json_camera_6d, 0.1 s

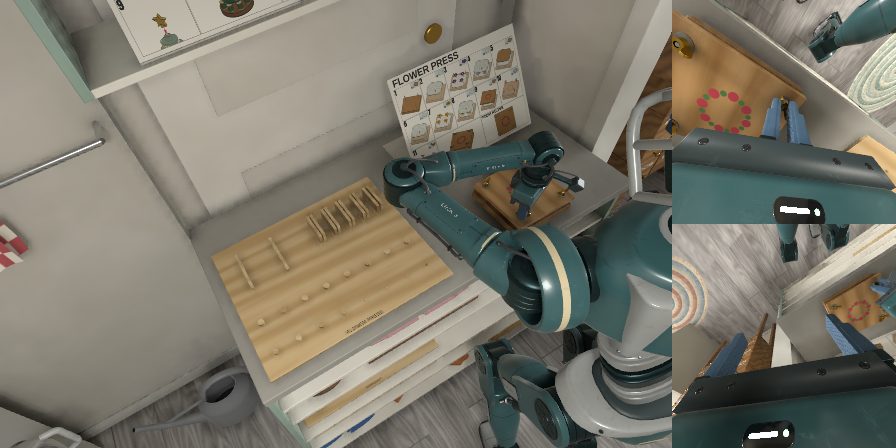R 718 -202 879, 12 60 79, -98 20 0, 110. L 461 -29 1101, 13 61 79, -64 65 -40, 10. Base. Camera 980, -12 -60 -79
{"right": {"position": [0.718, -0.202, 0.879], "rotation": [0.154, 0.773, -0.615, -0.981, 0.196, 0.001], "gripper": 0.110}, "left": {"position": [0.461, -0.029, 1.101], "rotation": [0.756, 0.454, -0.472, -0.642, 0.654, -0.400], "gripper": 0.010}, "base": [0.000, 0.000, 0.000]}

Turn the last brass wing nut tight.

{"right": {"position": [0.718, -0.202, 0.880], "rotation": [0.154, 0.773, -0.616, -0.981, 0.196, 0.001], "gripper": 0.110}, "left": {"position": [0.462, -0.027, 1.104], "rotation": [0.715, 0.493, -0.495, -0.687, 0.625, -0.370], "gripper": 0.007}, "base": [0.000, 0.000, 0.000]}
